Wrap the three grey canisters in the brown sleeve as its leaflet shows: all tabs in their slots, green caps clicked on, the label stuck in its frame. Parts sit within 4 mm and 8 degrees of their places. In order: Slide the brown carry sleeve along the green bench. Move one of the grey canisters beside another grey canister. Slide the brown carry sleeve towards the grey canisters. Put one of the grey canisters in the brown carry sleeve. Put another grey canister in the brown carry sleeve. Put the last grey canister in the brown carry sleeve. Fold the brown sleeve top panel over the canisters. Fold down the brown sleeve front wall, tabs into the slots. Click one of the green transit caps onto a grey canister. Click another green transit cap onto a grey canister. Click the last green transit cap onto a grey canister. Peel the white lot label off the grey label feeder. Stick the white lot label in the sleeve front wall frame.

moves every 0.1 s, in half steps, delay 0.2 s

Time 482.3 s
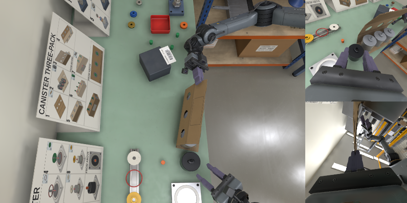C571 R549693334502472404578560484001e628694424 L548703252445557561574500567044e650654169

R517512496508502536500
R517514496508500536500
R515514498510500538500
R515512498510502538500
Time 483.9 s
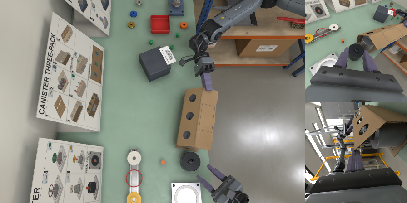C571 R560705332514506401483599503001e624674432 L548703252445557561574500567044e650654169

R506516500507500538500
R506518500508500536500
R503518500508500536500
R502518501508500536500e498476506
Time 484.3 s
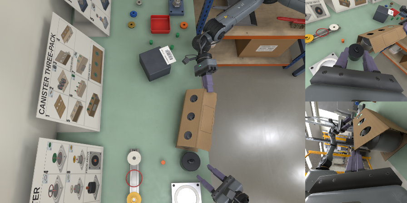C571 R562709331511515402457590509001e625670434 L548703252445557561574500567044e650654169

R500516500508500536500
R500516500508500536500 L500500500
R500516500508500536500
R500518500508500536500
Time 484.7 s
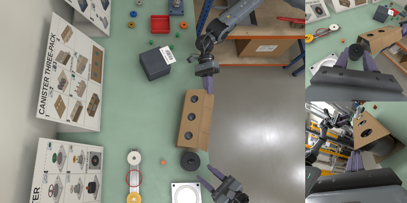C571 R562713331506523403434574514001e625666436 L548703252445557561574500567044e650654169

R499516502508500536500
R499516502508500536500
R496516502508500536500
R496516502508498536500
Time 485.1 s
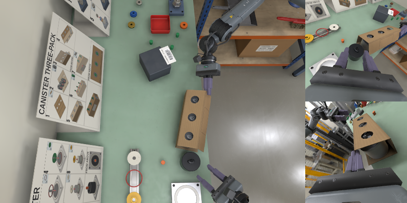C571 R562717331497530405415549518001e626663437 L548703252445557561574500567044e650654169

R496516502508498536500
R496514502507500535500
R496512502508500533500
R496510502505500528500
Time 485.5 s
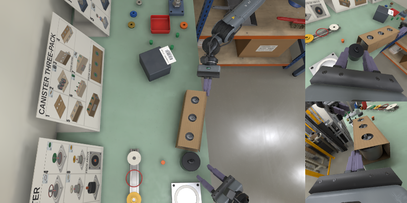C571 R561720332490533406405526519001e627662438 L548703252445557561574500567044e650654169

R497508500504500520500
R497502500502500510500
R499500502
hold
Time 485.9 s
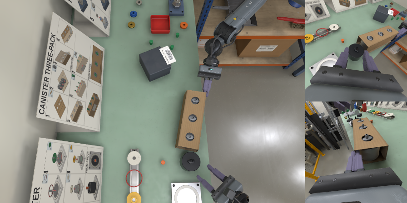C571 R561722332484534407402508520001e628662439 L548703252445557561574500567044e650654169

hold
R500500500
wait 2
R498502499502500504500
R497504500502500507500
R497506500502500507500
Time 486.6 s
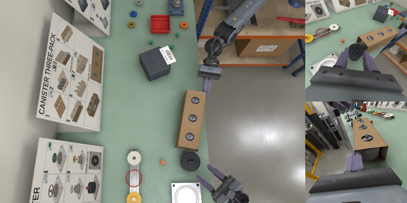C571 R561722332484534407402508520001e628662439 L548703252445557561574500567044e650654169

R496506499502500507500
R496508499502500507500
R497510497500500506500
R498510499
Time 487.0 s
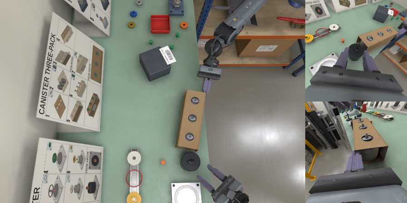C571 R560723332482534408402503520001e627663439 L548703252445557561574500567044e650654169

R498510499
hold
hold
hold
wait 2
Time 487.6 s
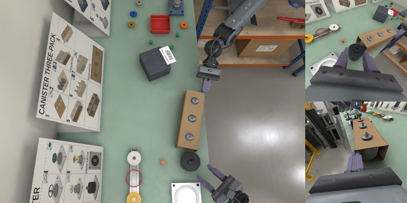C571 R560724332482534408402500519001e627663438 L548703252445557561574500567044e650654169

R498502499
R498496499
R498494499
R496496499
R497502500
R498506499
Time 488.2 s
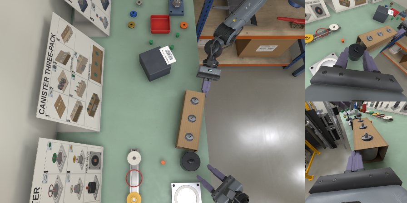C571 R559724332482534408402500520001e627663438 L548703252445557561574500567044e650654169

R500510500
R500510500
hold
hold
